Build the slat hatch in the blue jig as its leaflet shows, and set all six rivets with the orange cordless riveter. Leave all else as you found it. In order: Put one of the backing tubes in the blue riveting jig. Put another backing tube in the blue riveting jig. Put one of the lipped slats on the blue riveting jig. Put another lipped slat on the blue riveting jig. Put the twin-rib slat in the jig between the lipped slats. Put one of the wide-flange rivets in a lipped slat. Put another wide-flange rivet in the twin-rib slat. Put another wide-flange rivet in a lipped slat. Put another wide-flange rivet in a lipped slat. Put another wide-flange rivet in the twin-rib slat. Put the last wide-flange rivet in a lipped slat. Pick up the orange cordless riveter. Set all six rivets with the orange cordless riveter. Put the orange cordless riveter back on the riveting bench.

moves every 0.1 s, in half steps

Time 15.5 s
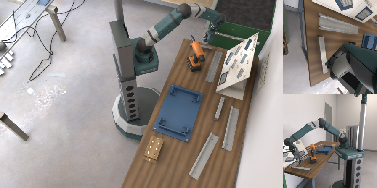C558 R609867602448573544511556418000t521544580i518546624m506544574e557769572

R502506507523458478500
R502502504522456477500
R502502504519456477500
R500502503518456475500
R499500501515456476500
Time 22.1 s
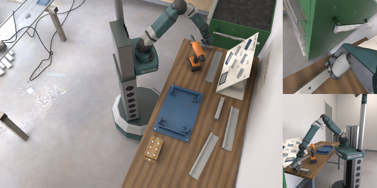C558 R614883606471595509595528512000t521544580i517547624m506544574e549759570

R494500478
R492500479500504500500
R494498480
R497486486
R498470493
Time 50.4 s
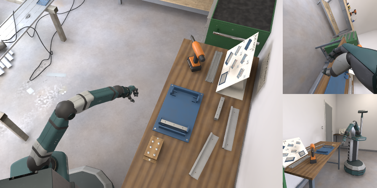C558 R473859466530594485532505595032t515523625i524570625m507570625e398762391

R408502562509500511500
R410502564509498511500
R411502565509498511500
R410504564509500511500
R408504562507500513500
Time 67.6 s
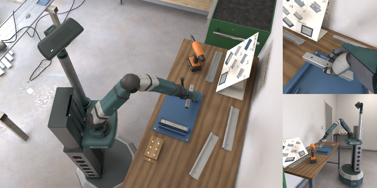C558 R571859465499588548593518468020t514527624i523561625m507562625e478755423

R500498500 B500500452
B500500448
R501498499 B500500443
B500500439
B500500435
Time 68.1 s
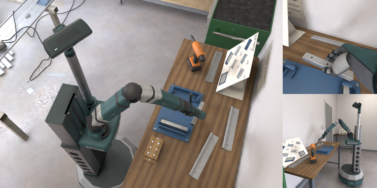C558 R580859430509588547585518450020t515527624i524561626m507562625e480755408

R499500499 B500500432
B499500428
B499500425
B500500423
B500500421
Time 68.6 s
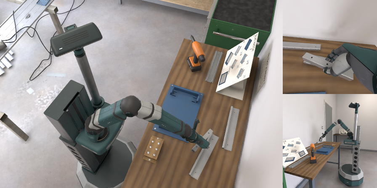C558 R580859383522588543568518429020t515527624i524561626m507562625e478755389

B500500419
R499498499 B500500417
B500500416
B500500415
B500500414
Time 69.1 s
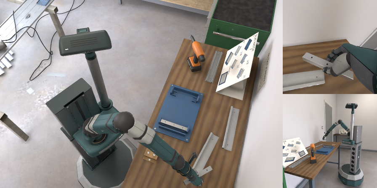C558 R565859330534588534542518411020t515527624i524561626m507562625e470755368

B500500414
B500500416
B500500416
B499500416
B499500418
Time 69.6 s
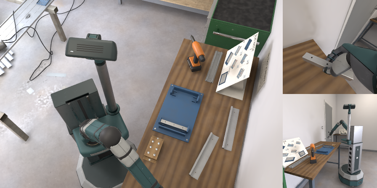C558 R534859285543588521511518402020t515527624i524561626m507562625e455755351

Rt504523493i498489496 B500500420
B500500423
B500500424
B500500428
B500500432
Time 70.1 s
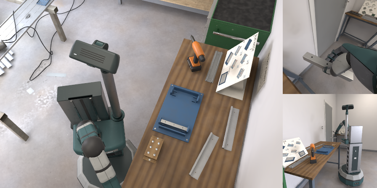C558 R493859254548588508482518403020t516527624i524561626m507562625e438755340

R500500500 B500500435
B500500438
B500500442
B500500447
B500500452
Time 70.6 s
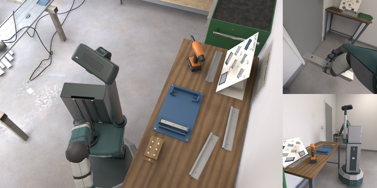C558 R457859239548588497461518410020t516527624i524561626m507562625e423755335

R500498500 B500500456
B500500461
R500500500 B500500467
R501500501 B500500472
B500500477
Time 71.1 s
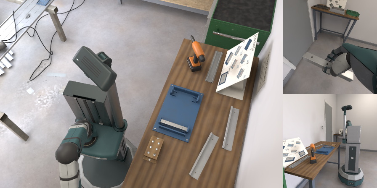C558 R433859234547587490448518416020t516527624i524561626m507562625e413755334

B500500482
R501498501 B500500488
B500500494
R500500500 B499500498
B496500500
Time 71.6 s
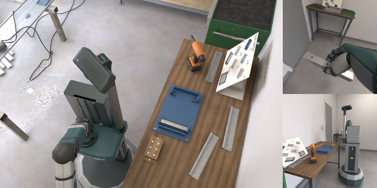C558 R427859233547587488445518418020t516527624i524561626m507562625e410755334

Rt502523493 B491500501
B487500500
B483500500
R500498500 B478500500
B474500500
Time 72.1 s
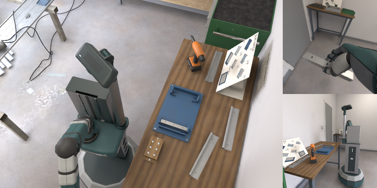C558 R429860241547587488445518418020t516527624i524561626m507562625e412755342

B470500499
B466500499
B462500500
B458500500
B454500500
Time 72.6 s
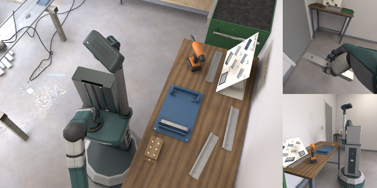C558 R435859259547587488445518418020t516527624i524561626m507562625e418755360

B451500500
B448500500
B445500500
B442500500
B439500500
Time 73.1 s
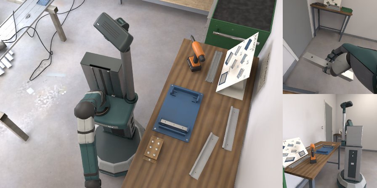C558 R443859287547587488445518418020t516527624i524561626m507562625e427755388

B436500500
B434500500
B433500500
B431500500
B429500500
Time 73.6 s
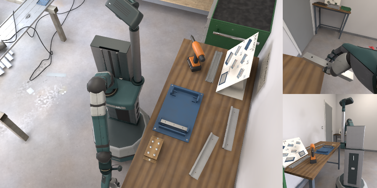C558 R454859322547587488445518418020t516527624i524561626m507562625e437755423

B427500500
B427500500
B426500500
B426500500
B425500500
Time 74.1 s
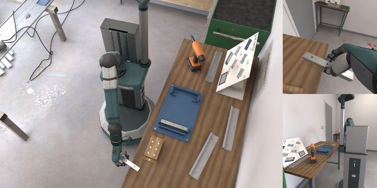C558 R466859361547587488445518418020t516527624i524561626m507562625e449755462

B425500500
Rt501523493m499490496 B426500500
B427499500
B427499500
B428500499
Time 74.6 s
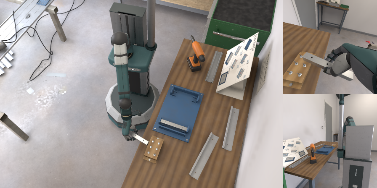C558 R478859400547587488446518418020t515527624i524561626m507562625e461755501

B429500498
B431500500
B434500500
B436500500
B437500500
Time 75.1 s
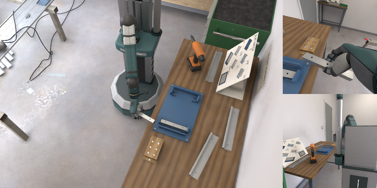C558 R489859436547587488445518418020t515527624i524561626m507562625e472755537

B440500500
B443500500
B445500500
B449500500
B452500500
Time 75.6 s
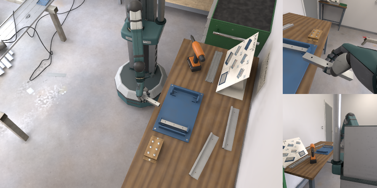C558 R497859463547587488445518418020t515527624i524561626m507562625e481755567

B456500500
B460500500
B463500500
B467500500
B471500500
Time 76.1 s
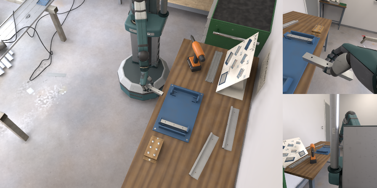C558 R504859487547587488445518418020t515527624i524561626m507562625e487755587

B476500500
B480500500
Rt503522493 B484500500
B488500500
B493500501
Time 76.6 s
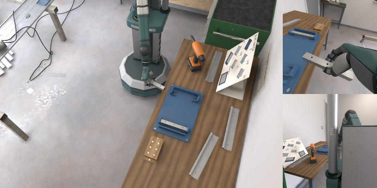C558 R507859497547587488445518418020t515527624i524561626m507562625e490755597

hold
hold
hold
hold
R522498488500498500500
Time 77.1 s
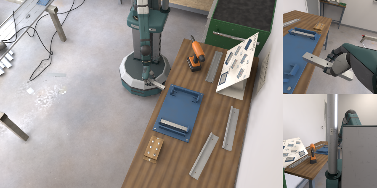C558 R507859497547587488445518418020t515527624i524561626m507562625e490755598

R547498473499494499500
R571498463499490499500
R586496458500490497500
R595496458500490497500
R598496463500488497500
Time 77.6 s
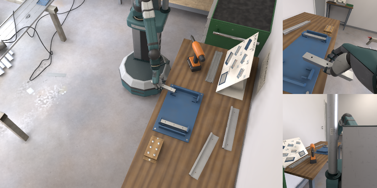C558 R527859487549587492453519414020t515527624i524561626m507562625e498762591

R602496470498488496500
R603496476498488496500
R603498481498488496500
R600502487498488496500
R587512492500490497500
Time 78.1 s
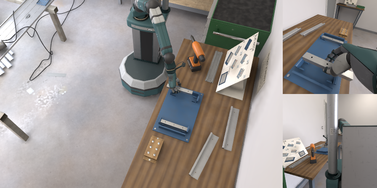C558 R555858481552585498463520409020t515527624i524561626m507562625e509773586

R566526497500494497500
R537534499
R513534501499498499500
R501524501
R499514501
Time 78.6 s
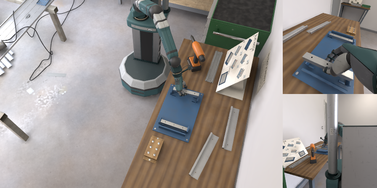C558 R564866481553585499467520408020t515527624i524561626m507562625e514780583

R499506501
hold
hold
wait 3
R497498500
hold
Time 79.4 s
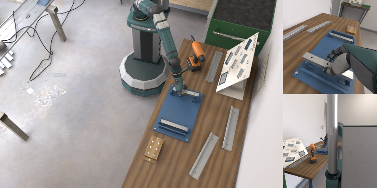C558 R564867481553585499466520408020t515527624i524561626m507562625e513780583

hold
hold
R499504499500504497500
R496508499500506494500
R496512499
R497514500
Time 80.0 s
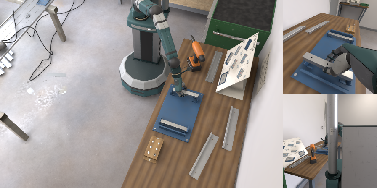C558 R563869480555584497464521409020t515527624i524561626m507562625e513781583

R499512501500500500500
R497506500
R494502503
R492500503
R496502502504500501500
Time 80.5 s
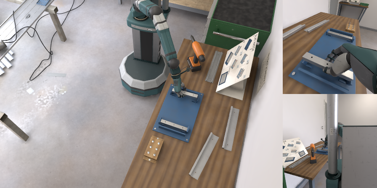C558 R562870481555584497464520409020t515527624i524561626m507562625e513781583

R499506499510500504500
R498510496511500505500
R500514497511500505500
R500518500509500503500
R497518500
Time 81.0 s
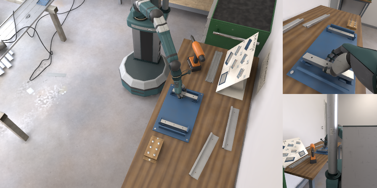C558 R563874480552586505463527411020t516527624i524561626m507562625e514786580

R497514500
R499512501
R499512501
hold
R497504500
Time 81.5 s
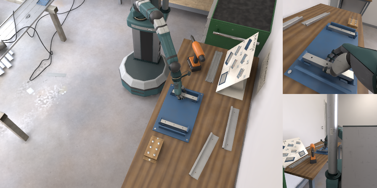C558 R562877480552586505463527411020t516527624i524561626m507562625e514788580

R499502499
R497502497
R497500497
R497502497
R497504497500500500500
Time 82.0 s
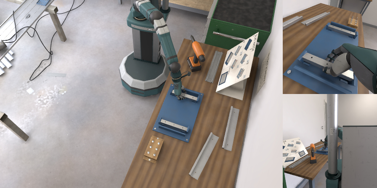C558 R562877480551586505463527411020t516527624i524561625m507562625e514789579

R499504499
R499504499
R497506497
R497504497
hold
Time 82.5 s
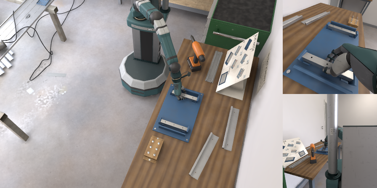C558 R562878480551586505463527411020t515527624i524561625m507562625e514789579

hold
R500500500
hold
hold
R499500499
R500500500
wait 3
Rt502516495i499492497m499493497
Rt500505499i500498499m500498499
Rt500499500i500501500m500501500
Rt500497500i500503500m500503500
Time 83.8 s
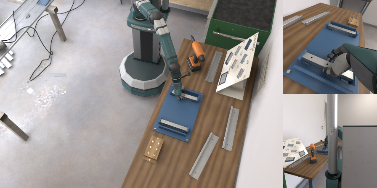C558 R562878480551586505463527411022t515525624i524562625m507563626e514789579

Rt500495500i500506500m500506500
Rt500495500i500509500m500508500
Rt500498500i500507500m500506500
Rt500501500m500503500
hold
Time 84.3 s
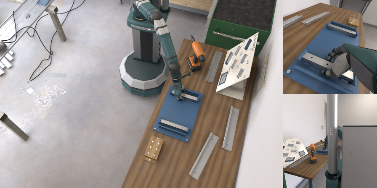C558 R563878480551586505463527411034t515522624i524571625m507571626e514789579

Rt500502500
Ri500499500
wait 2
R500498500
R499494499
R497490497
R497488497
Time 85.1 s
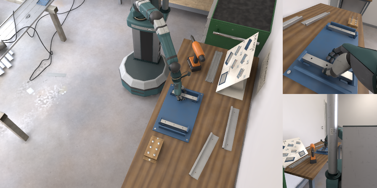C558 R562877480551586505463527411032t515523624i524570625m507571626e514789579

R496490493
R495494487
R495500487
R494502489500500500500
R496504493
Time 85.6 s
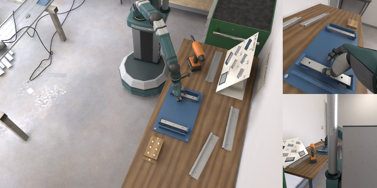C558 R561876477551586505463527411032t515523624i524570625m507571626e514791578

R498506496
R500508500
R499506501
R500508503
R501512501
hold
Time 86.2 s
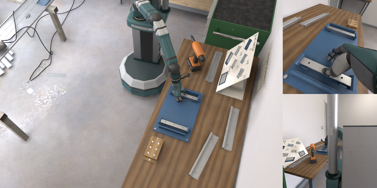C558 R561877477551586505463527411032t516523624i524570625m507571626e514792578

R499514501
hold
R497514500t498501500
hold
Rt497501500
hold
Rt497502500
R497510500t497502500
R497490500t496502500
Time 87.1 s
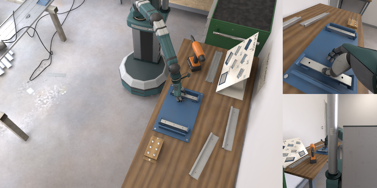C558 R561877477551586505463527411032t516524624i524570625m507571626e514792578

R497466500
R496434499t499500500
R494418500t502499500
R497430500
R500452500
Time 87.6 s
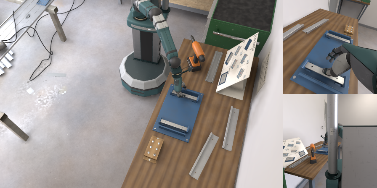C558 R561860477551586505463527411032t515524624i524570625m507571626e513784581

R500472500
R500484500
R500492500
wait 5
R501500501
hold
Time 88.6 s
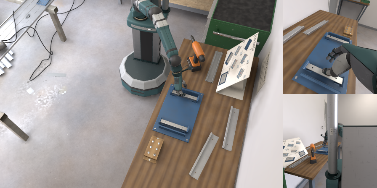C558 R561857477551586505463527411032t515524624i524570625m507571626e512782582

R500500500
hold
Ri499501500
Rt500496501i499506501m499496498
Rt500485502i497517502m498483486
Rt500473501i496526501m499474468
Rt500470498i495529498m500477459
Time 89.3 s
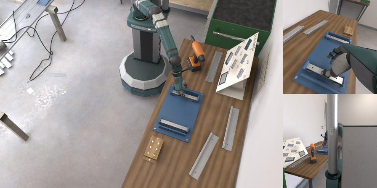C558 R561857477551586505463527411044t515511626i522586627m505554611e512782582

Rt500477496i494520496m501489468
Rt500488497m501498480
Rm501500491
Rm500500495
hold
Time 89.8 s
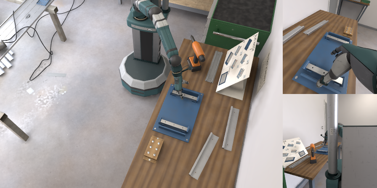C558 R561857477551586505463527411071t515488623i516606623m506543575e512782582

hold
Rm500500499
hold
B502500500
B506500499
B513500499
B520500499
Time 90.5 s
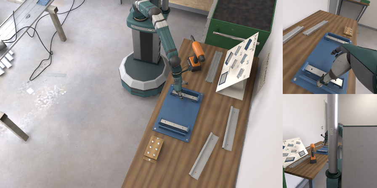C558 R560857474551586505463527411071t515488623i516606623m506543574e511782579

B527500499
B533500498
B539500498
B545500497
B550500497
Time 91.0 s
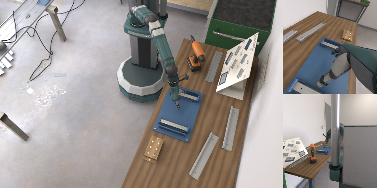C558 R553857456551586504462527411071t515488623i516606623m506543574e505782561

B555500496
B559500496
B563500496
B566500496
B568500496
